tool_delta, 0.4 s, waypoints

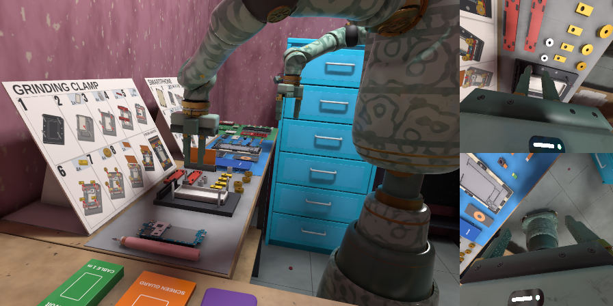R 236 160 1166, 0 100 0, 70 0 71, 110. L -76 230 731, 0 100 0, 98 0 -18, 23. Base. Camera 310, 2 27 96, 100 -7 0

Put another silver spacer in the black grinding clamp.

R500500500 L520515530500500496500 B500500500
